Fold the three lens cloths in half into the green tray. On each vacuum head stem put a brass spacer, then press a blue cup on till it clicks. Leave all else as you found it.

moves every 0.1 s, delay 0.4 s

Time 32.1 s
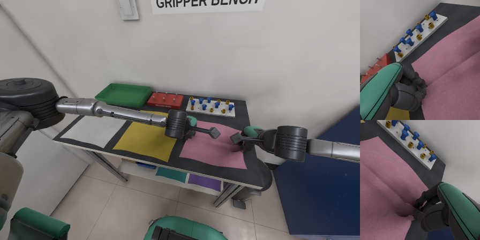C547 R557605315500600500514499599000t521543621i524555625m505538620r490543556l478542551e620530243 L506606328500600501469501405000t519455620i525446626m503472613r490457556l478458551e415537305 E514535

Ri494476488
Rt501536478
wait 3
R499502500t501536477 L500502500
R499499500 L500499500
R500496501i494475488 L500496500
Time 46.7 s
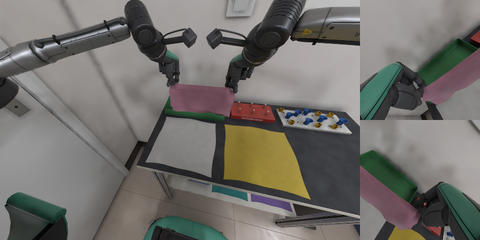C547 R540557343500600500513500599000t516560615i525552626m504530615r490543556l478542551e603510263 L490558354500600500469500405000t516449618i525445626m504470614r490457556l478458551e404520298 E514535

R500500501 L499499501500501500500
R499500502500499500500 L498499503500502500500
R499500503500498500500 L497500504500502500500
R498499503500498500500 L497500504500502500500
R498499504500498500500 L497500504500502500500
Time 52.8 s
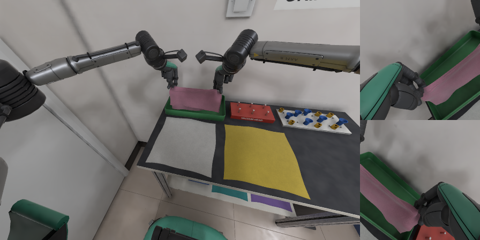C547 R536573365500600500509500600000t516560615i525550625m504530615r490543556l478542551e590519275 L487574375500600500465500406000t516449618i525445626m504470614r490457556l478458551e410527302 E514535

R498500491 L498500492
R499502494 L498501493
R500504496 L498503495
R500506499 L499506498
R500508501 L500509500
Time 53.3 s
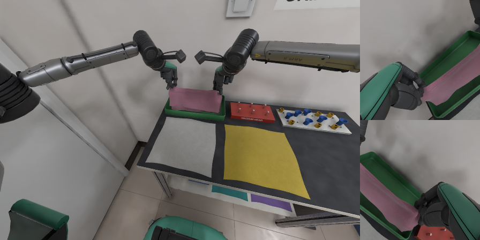C547 R535572362500600500509500600000t516560615i524550625m504530615r490543556l478542551e591518274 L486573372500600501464501407000t516449618i525445626m504470614r490457556l478458551e407527300 E514535

R501507504 L501508504
R502505507 L501506507
R503504508 L502504509
R502505507 L501505508
R502505505 L501505505
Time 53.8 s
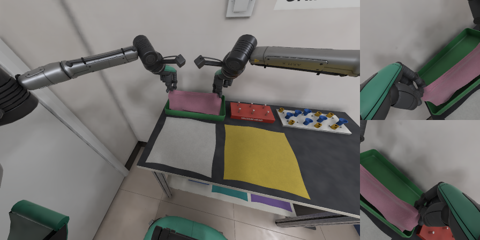C547 R535575361500600500509500600000t516560615i524549624m504530615r490543556l478542551e592519274 L486576371500600501464501407000t516449618i525445626m504470614r490457556l478458551e406528300 E514535

R501506503 L500506503
R501506502 L500506502
R501506501 L500506501
R500505500 L500505501e500498500
R500505500 L500505501
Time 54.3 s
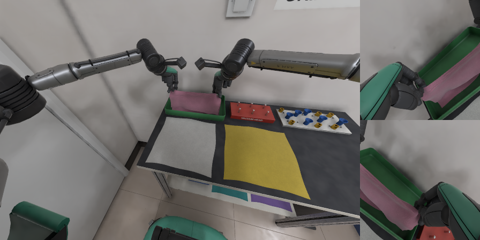C547 R536578364500600500509500600000t516560615i524549624m504530615r490543556l478542551e590521275 L487578374500600500464500407000t516449618i525445626m504470614r490457556l478458551e409529301 E514535

R500505500 L500505501
R501505500 L500505500
R500505500 L499505500
R500504500 L499504500
hold
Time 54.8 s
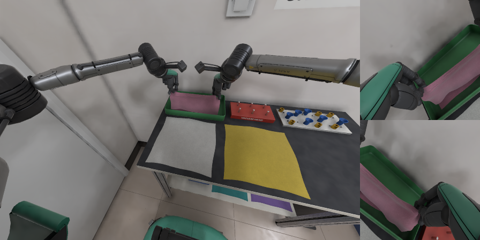C547 R536581365500600500509500600000t516560615i524549624m504530615r490543556l478542551e590522276 L487581375500600501464501407000t516449618i525445626m504470614r490457556l478458551e409529302 E514535

L500500500
hold
hold
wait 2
R501502500 L500502500
R502504501 L500504501
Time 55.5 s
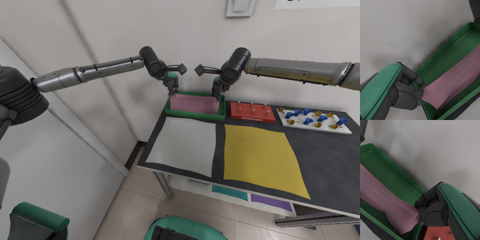C547 R536583365500600500509500600000t516560615i524549624m504530615r490543556l478542551e589523276 L487584375500600501464501407000t516449618i525445626m504470614r490457556l478458551e409530302 E514535

R502505502 L501505502499499500500
R501504503 L501505502
R502505504500499500500 L501506502
R502506504 L500506503
R502507504 L501507504
R502508505 L501508505
R502509506 L501509506
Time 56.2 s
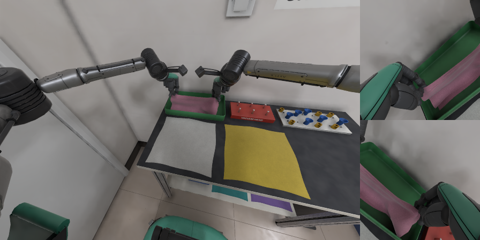C547 R536585366500600500509500600000t516560615i524549624m504530615r490543556l478542551e589524276 L487586376500600500465500406000t516449618i525445626m504470614r490457556l478458551e410531302 E514535

R502509507 L501509507
R502509507 L502509507
R502509508 L501509508
R502509508 L501509508
R502509508 L501509508
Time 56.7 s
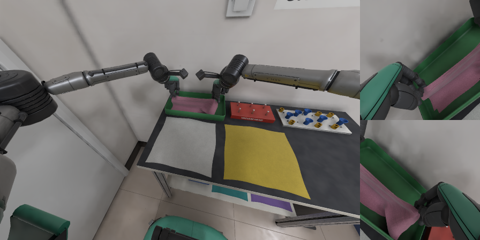C547 R537588368500600500508500600000t516560615i524549624m504530615r490543556l478542551e587527277 L488589378500600500465500406000t516449618i525445626m504470614r490457556l478458551e412533303 E514535

R502510507 L501509507
R502509507 L502509507
R502508507 L502508507
R502508506 L501508506
R502507505 L501507505
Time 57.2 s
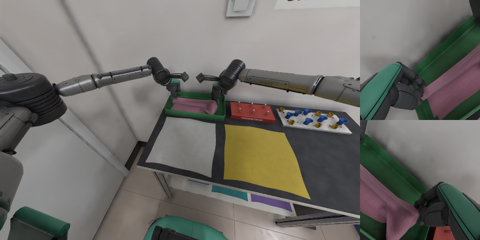C547 R538594373500600500508500600000t516560615i524549624m504530615r490543556l478542551e584530279 L489595382500600499465500406000t516449618i525445626m504470614r490457556l478458551e416535305 E514535

R501506505 L501506505
R501505505 L501504505
R502505504 L501504504
R502504503 L500504503
R501503503 L500504503
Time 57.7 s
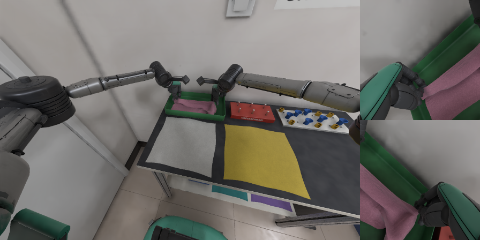C547 R539598377500600500508500600000t516560615i524549624m504530615r490543556l478542551e581533280 L490599386500600499465500406000t516449618i525445626m504470614r490457556l478458551e419537306 E514535

hold
hold
hold
hold
hold
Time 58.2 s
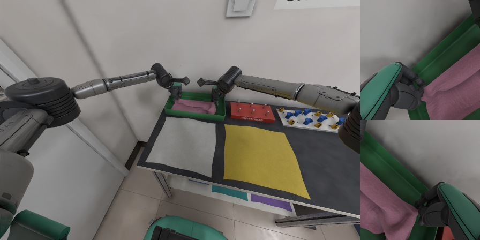C547 R539601379500600500508500600000t516560615i524549624m504530615r490543556l478542551e579535281 L490602388500600500465500406000t516449618i525445626m504470614r490457556l478458551e421539307 E514535

R500500501501500500500 L500500501501500499500
R501500501502500500500 L500500502502500499500e498497499
R501499502503500500500 L500499502503500499500
R501499502504500500500 L500498503504500498500
R500499502505500500500 L500500503505500498500
R501500503506500500500 L501500504506500498500
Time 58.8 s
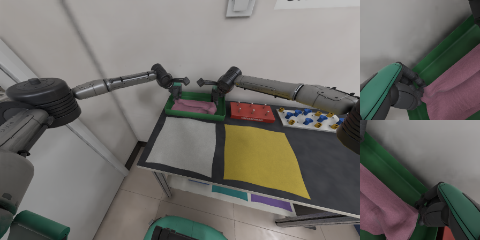C547 R539601379500600501508499600000t516560615i524548624m504530615r490543556l478542551e578535281 L490602389501600501465501406000t516449618i525445626m504470614r490457556l478458551e421539307 E514535

R502499504507500499500 L501500504506500498500
R502499504507500499500 L501499505506500498500
R501499504507500500500 L500499506507500497500
R501499504507500500500 L500499506508500497500
R501500504507500499500e502499499 L500499505507500497500
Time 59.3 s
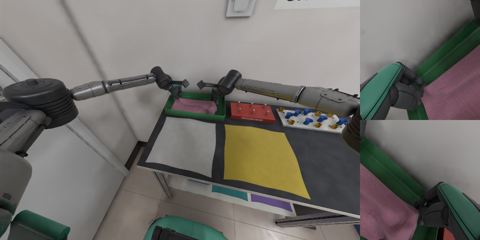C547 R540601381500600508508492599000t516560615i524548624m504530615r490543556l478542551e580535281 L491602390503600508465508407000t516449618i525445626m504470614r490457556l478458551e420539306 E514535

R501499504507500499500 L501499505507500498500
R501499503507500499500 L501500505507500498500
R502500503506500500500 L501500504506500498500
R502500503505500500500 L500500503505500498500
R501499502505500500500 L500499503504500498500
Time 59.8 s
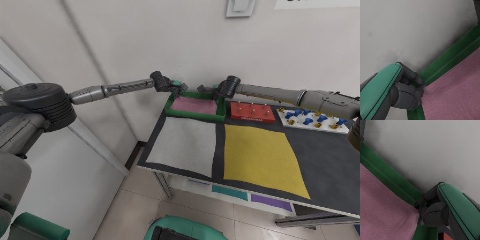C547 R540601384502598522508478597000t516560615i524548624m504530615r490543556l478542551e582536280 L491601394508597521466522409000t516449618i525445626m504470614r490457556l478458551e418541305 E514535

R500499501504500500500 L500499503504500498500
R500500501503500500500 L499500503503500499500
hold
R501500501501500499500
hold
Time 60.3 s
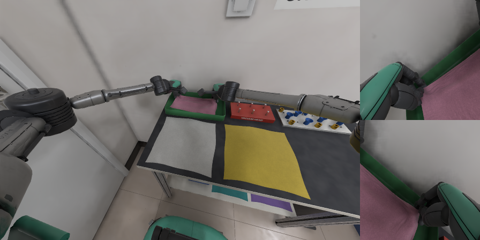C547 R541600386502595531508469595000t516561615i524548624m504530615r490543556l478542551e583537279 L492601396511595529466531411000t516449618i525445626m504470614r490457556l478458551e417544304 E514535

Ri494483491m499498498 L501499499
R499499499
hold
Rm500498499
hold
hold
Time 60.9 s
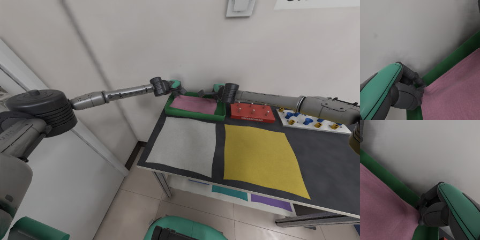C547 R541600386503594534508466594000t516561615i523547623m504530615r490543556l478542551e583538279 L492601397512594532466534412000t516449618i525445626m504471614r490457556l478458551e417544304 E514535

R500496499499500501500 L500495499499500500500
R499492498498500501500 L500491498
R499489498497500500500 L500488497498500501500
R499489497497500500500 L500489496497500502500
R500487497497500500500 L499488496497500502500e499488501
R500487496496500500500 L499487496497500501500
R499485495496500500500 L499484495496500501500
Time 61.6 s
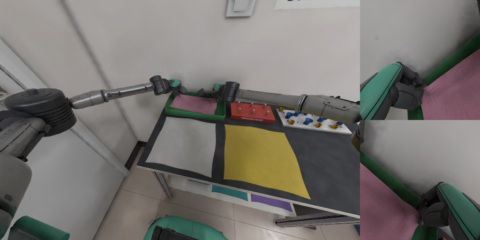C547 R541599386502595532508468594000t516561615i524547624m504530615r490543556l478542551e584536279 L492599397512594531466533412000t516449618i525445626m504471614r490457556l478458551e416543304 E514535

R498484494496500501500 L499484494495500502500
R498483493495500501500 L499482493495500502500
R498482492495500500500 L499482491495500502500
R498481491495500500500t504514490i494484491m500503500r500501499l500501499 L498480490495500502500
R498479490494500501500t502507496i496488493m500506502r500501498l500501498 L498479489495500502500
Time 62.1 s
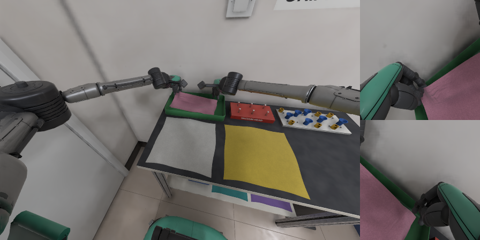C547 R541594384502596527508473596000t516561615i524547624m504530615r490543556l478542551e584532279 L492594395510596526466528410000t516449618i525445626m504471614r490457556l478458551e416539305 E514535

R497478488494500501500t501500501i498492495m500510504r500501498 L498478488495500502500
R497478487495500500500t499493505i500496496m500512506r500501498l500501498 L497479486495500502500e495487498
R496480486495500500500t498485508i501500498m499515508r500501498 L497480485495500502500e494487497
R496483486494500501500t497479509i501506501m498513506r500501499 L496482485495500502500e493490496
R496486486495500501500t498482508m500508504r500499502l501499503 L496486485495500501500e495491497
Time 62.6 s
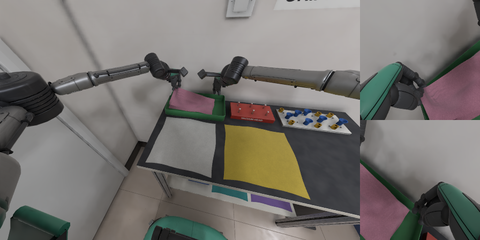C547 R540585380501598519508481598000t516561614i524547623m504531614r490543555l478542550e586526278 L491585390507598518465519408000t516449618i525445626m504471614r490457556l478458551e414533304 E514535

R497490485495500500500r500499504l501498504 L497490485496500501500e495494497
R497492485496500500500t497484506i501503502r500498505l501498505 L497493485496500502500
R496495486496500500500i501503502r500499504 L497496485496500502500
R497496487497500500500t496484505i502502501m499505503l501499502 L497496486497500501500
R497497487497500501500i502502501 L497497487498500501500
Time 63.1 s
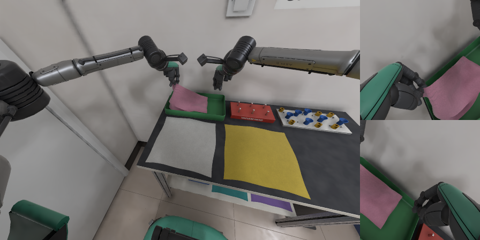C547 R538574373500600510509490599000t515556619i525548621m504543619r490544553l477543548e589520276 L489575383504599509465510407000t516449618i525445626m504471614r490457556l478458551e411527302 E514535

R497497487i502503501 L497497487498500501500
R497498488498500500500t496484504r500500501l500500501 L498498488498500501500
R497499490498500500500 L498499489498500500500
R498499491498500500500t495486504 L497499491498500500500t505476484
Rt495486504
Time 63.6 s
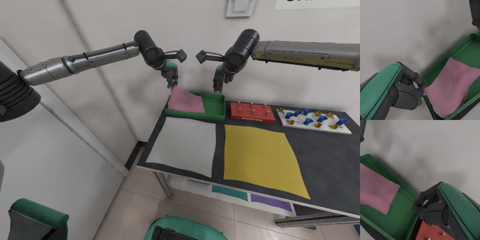C547 R536572365500600503509497600000t516555620i526549622m504544620r490542559l479541554e591518274 L487572375501600504465504407000t516449618i525445626m504470614r490457556l478458551e408526301 E514535

L500499498
R500500499i502503501 L501500499
hold
Ri502503502
hold
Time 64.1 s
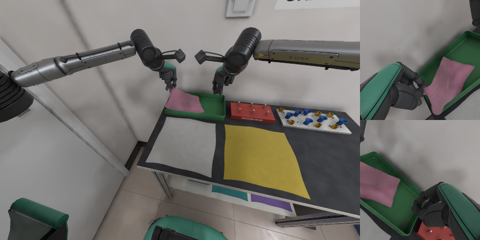C547 R535571359500600500509500600000t516553620i526549623m504543620r490542560l478540555e593517273 L486572369500600501465501406000t516449618i525445626m504470614r490457556l478458551e405526299 E514535

Rt494487504
L499500500
Ri499499500
Rt495491502i498499500m499506503
Ri497498500
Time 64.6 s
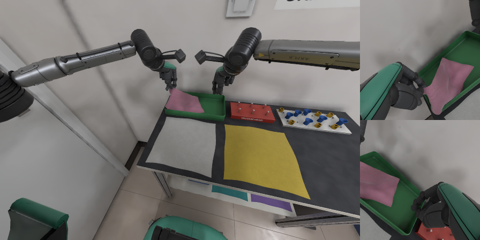C547 R535571359500600500509500600000t516549621i528552624m504544620r490542561l478540555e593517273 L486572369500600500465500406000t516449618i525445626m504470614r490457556l478458551e406526299 E514535

hold
hold
hold
R499502502500498500500t496489503i500501500m498508504r500499500 L500500500
R498504504500496500500t496480504i501510501m498518505r500500502l500500502 L500500501
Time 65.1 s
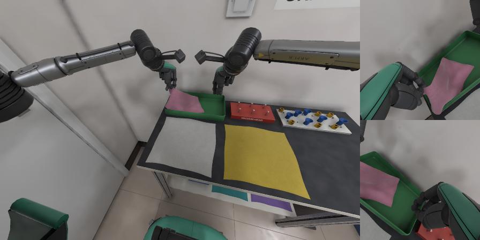C547 R535571359500600500509500600000t515547621i527552625m504544620r490542561l478540555e593517273 L486572369500600500465500406000t516449618i525445626m504470614r490457556l478458551e405526299 E514535

R498506505500495500500t496469504i501521501m498530505r500500502 L500501502500501500500
R498506505500494500500t498474501i501521500m500525501r500500502 L500501503
R497506505500494500500t501485500i500516499m502517500r500500502l500500502 L501501503500501500500
R496507506500493500500t501495499i498508499m502507500r500500502 L501500503
R495509507500493500500t502499500r500500502 L500501503500501500500
R495511508500492500500t501501500i498501500m501500500l501499501 L500501504500502500500
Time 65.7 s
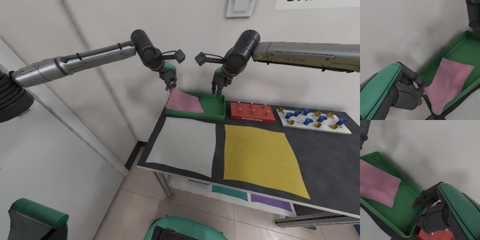C547 R534573361500600500504500600019t512528625i527562626m502562625r490542562l478540556e592518273 L486572370500600500464500407000t516449618i525445626m504470614r490457556l478458551e406526299 E514535

R493512509500491500500t501501500m501500500r500499501 L500502504
R493513510500491500500t501501500m501500500 L500501505500501500500
R491514510501491501500r500499501l500500501 L500502505500502500500
R491515511501491501500 L501502505
R489516512500492500500t501501500i499499500m501499500 L501502504500502500500
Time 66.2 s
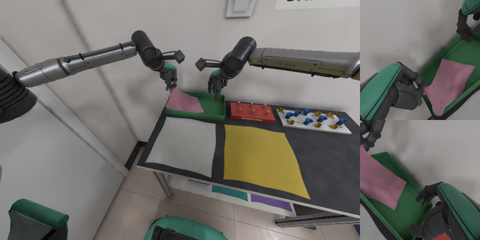C547 R532577364500600499491501600049t513514625i525578625m504578625r490541565l478540559e590521275 L486573371500600500462500407000t516449618i525445626m504470614r490457556l478458551e407527300 E514535

R487516512500492500500 L501501504
R486515512501492500500 L500501505501502500500
R487514512501493500500 L500502505
R487515510500494500500 L500502504500501500500
R489515508500496500500 L500501504500501500500
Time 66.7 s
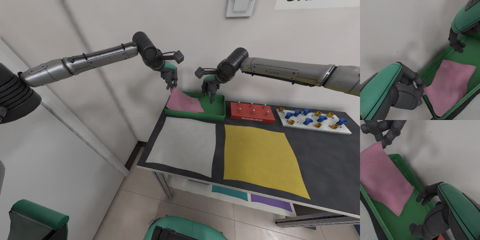C547 R528584369500600500476500597048t514515625i524578625m505578625r490540566l478539560e584527279 L486574374500600500460500408000t516449618i525445626m504470614r490457556l478458551e408527301 E514535

R492513506501497500500 L500500504500502500500
R495512504501498500500 L501501503
R496511502500498500500 L501501502
R497511502 L500501502
R497511501 L500500502500501500500
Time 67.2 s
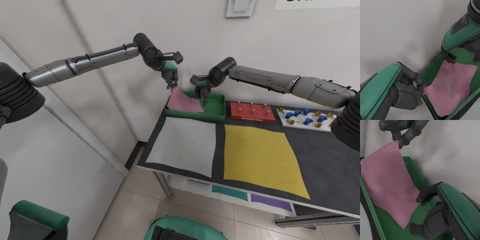C547 R520593376500600499464501593046t515516625i523577625m506577625r490540566l478539560e575534282 L486575377500600500457500410000t516449618i525445626m504470614r490457556l478458551e409528301 E514535

R498509501501499500500 L500500502
R499505500
R500502500
hold
hold
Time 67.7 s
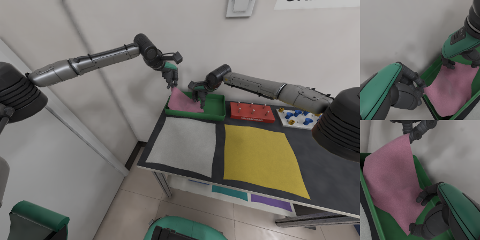C547 R518599377500600499461501592046t515516625i523577625m506577625r490540566l478539560e571538283 L487576378500600500455500410000t516449618i525445626m504470614r490457556l478458551e410529302 E514535

L500500500
hold
R499500500
R497502500
R496504500
R498503500
R500502500
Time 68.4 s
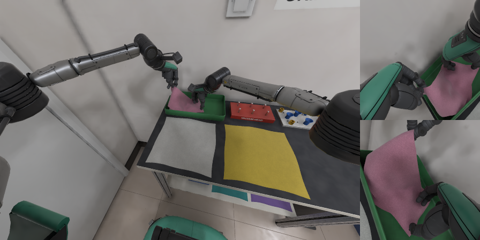C547 R518601377500600500460500592046t515516625i523577625m506577625r490540566l478539560e571539283 L487576378500600500455500411000t516449618i525445626m504470614r490457556l478458551e410529302 E514535

R500501500
R500501500
R500501500
R500501500
R500501499
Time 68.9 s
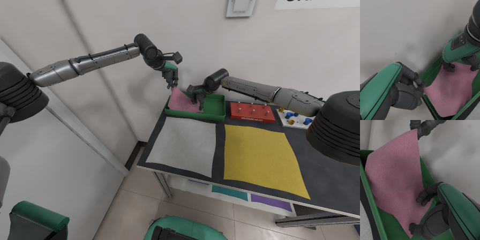C547 R517602378500600500460500592046t515516625i523577625m506577625r490540566l478539560e569539284 L487576378500600500455500411000t516449618i525445626m504470614r490457556l478458551e410529302 E514535

R500502499
hold
hold
hold
R502502499499501500500 L501500500
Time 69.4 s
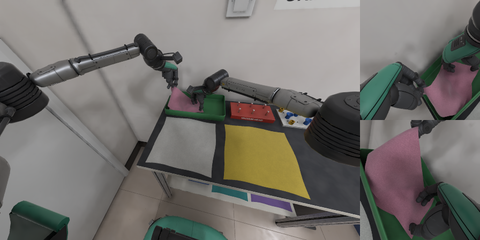C547 R517603378500600500460500592046t515516625i523577625m506577625r490540566l478539560e569540284 L487576378500600500455500411000t516449618i525445626m504470614r490457556l478458551e410529302 E514535

R503502499499502500500m500501501 L502501501
R505502498500503500500 L502501501
R506502498500503500500 L502502501
R506502498 L502502501
R506502498499503500500 L503502502e504497502
R507502497499504500500 L503502502
R508502497499504500500 L504502502
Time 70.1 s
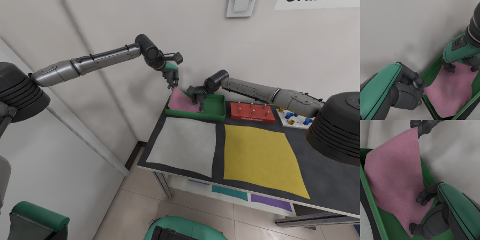C547 R518603377500600500463500593046t515516625i523577625m506577625r490540566l478539560e570540284 L487576379500600500455500411000t516449618i525445626m504470614r490457556l478458551e411529303 E514535

R509502497500504500500 L504504502
R510502497500504500500 L504503502
R510502496499505500500 L503504502
R510502496499505500500 L503504503
R511502496499505499500 L503505503
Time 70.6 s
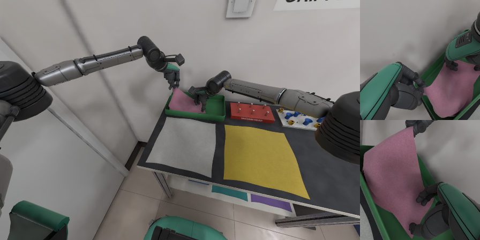C547 R521603377499600500468500595046t515516625i523577625m506578625r490540566l478539560e573539283 L489578380500600500455500411000t516449618i525445626m504470614r490457556l478458551e412529303 E514535

R511502496499505499500 L504504502
R511502496499506500500m500499500 L504505502
R511502496499506500500 L504505503
R510502496499505500500 L503505503
R510502496499505500500 L503505502
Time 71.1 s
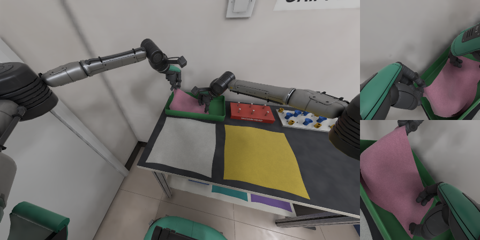C547 R525603375499600501474499597046t515516625i523577625m506578625r490540566l478539560e578537282 L490580381500600500455500411000t516449618i525445626m504470614r490457556l478458551e414530304 E514535

R510502496500505500500 L503505502
R509502496500505500500m500501501 L503505502
R509502497499504500500 L502504502
R509502497499504499500 L502504501
R508502497499504499500 L502503501
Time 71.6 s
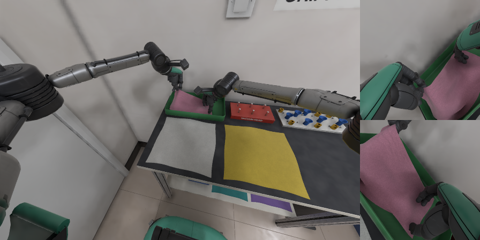C547 R530603373499600500484500599045t515516625i523577625m506577625r490540566l478539560e581536280 L492582382500600500455500411000t516449618i525445626m504470614r490457556l478458551e416531305 E514535

R507502497499503500500 L502503501
R506502498499503500500 L501503501
R506502498500503500500 L501503501
R505502498500503500500 L501503501
R505502498m499501500 L501502501
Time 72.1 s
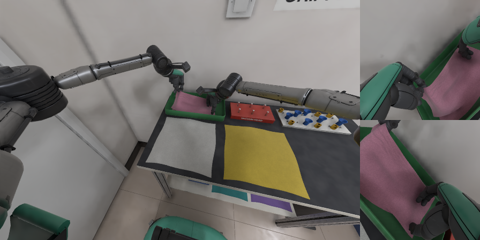C547 R534603372500600500491500600046t515516625i523577625m507577625r490540566l478539560e584535279 L493585383500600500455500411000t516449618i525445626m504470614r490457556l478458551e418532306 E514535

R503502499499501500500
hold
L500500500
Rm500501501
hold
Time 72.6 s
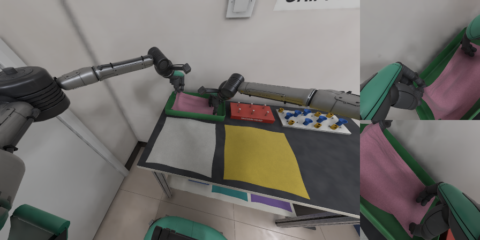C547 R537603371499600500496500600046t515516625i523577625m506577625r490540566l478539560e586535278 L494586383500600500455500411000t516449618i525445626m504470614r490457556l478458551e418532306 E514535

Ri500501501 L500502501
L500504503501501500500
L500506504
Ri500501500 L500506504502500499500
L500507505503500499500
L499508505503500498500
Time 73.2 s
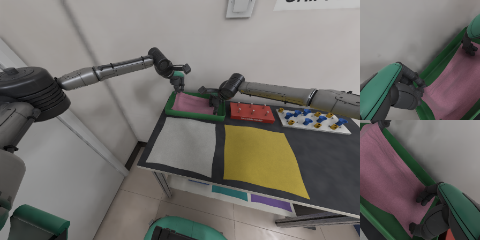C547 R537603371499600500496500600046t515516625i523577626m506577625r490540566l478539560e586535278 L494587384500600500455500411000t516449618i525445626m504470614r490457556l478458551e418533306 E514535

L499510506503501498500
Ri501501499 L499511506503501498500
L500511507504501498500
L500511507504501498500
Ri500500501m501501501 L500511507504501498500e500503500
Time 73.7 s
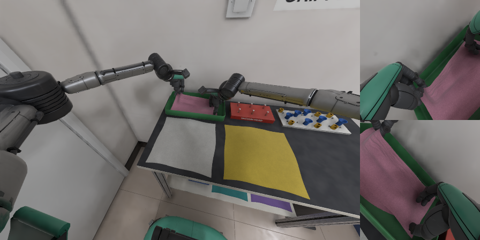C547 R537603371499600500496500600046t515516625i523577626m506577625r490540566l478539560e586535278 L494591386502600505454505411000t516449618i525445626m504470614r490457556l478458551e419535306 E514535

L500511507504500498500
Ri499499500 L499510506504500498500
R500502499 L499509506504501498500
Rm500502500 L499508505503501498500
L500507504503500498500
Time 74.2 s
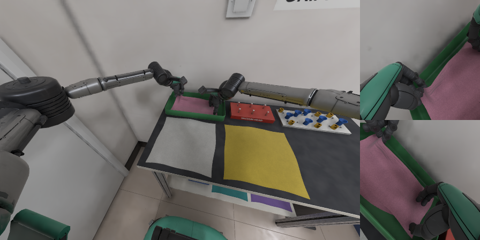C547 R537603371499600500496500600046t515516625i524578626m506577625r490540566l478539560e586534278 L494596390506599511453512413000t516449618i525445626m504470614r490457556l478458551e418537306 E514535

L500506504
L499505503502500499500
L500503502
hold
Rm499501501
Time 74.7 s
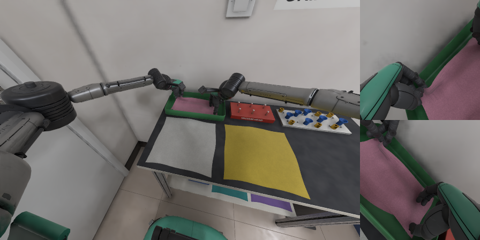C547 R537603371499600500496500600046t515516625i523577625m507578625r490540566l478539560e586534278 L493600393509598517453519414000t516449618i525445626m504470614r490457556l478458551e418540306 E514535

hold
Lt505477485i493525487
Lt503487493i495517492m501491504r500501502l500501501
Rm500500501 Lt500510503i498499498m503476509r500501504l501502506
L500499500t499527506i499486499m504462511r500502508l501502505
Lt499531507i501486499m503464511r500501505
Lt497527505i500488500l500500502
Lt499509501i500496500m499492501r500500502l500500502
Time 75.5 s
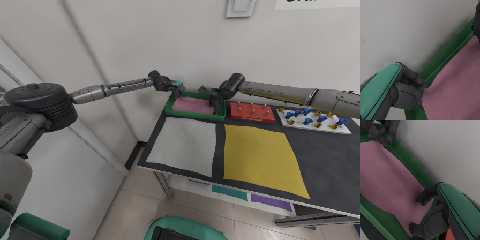C547 R537603371499600500496500600046t515516625i523577625m506578625r490540566l478539560e586534278 L493602394510598518453521414000t516449618i525445626m504470614r490457556l478458551e419541306 E514535

Rm501501500 Lt500501500
Lt500498500i500501500m500496501r500500502l500500502
Lt500498500r500500502
hold
Lm500496501l501500501
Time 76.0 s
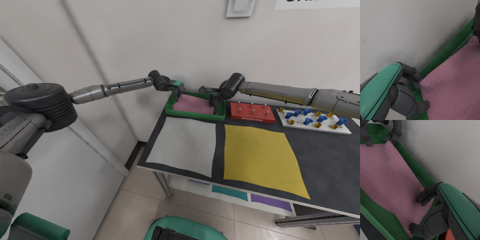C547 R537603371499600500496500600046t515516625i523577625m506577626r490540566l478539560e586534278 L493601394510598518453521414034t515479625i524428625m506432625r490459563l478461557e419541306 E514535

Lm500495501
hold
L500499500m500495501
Lm500495501
Rm499500500 L500499501m500495501
Lm500496500
Rm499500501
L500500500
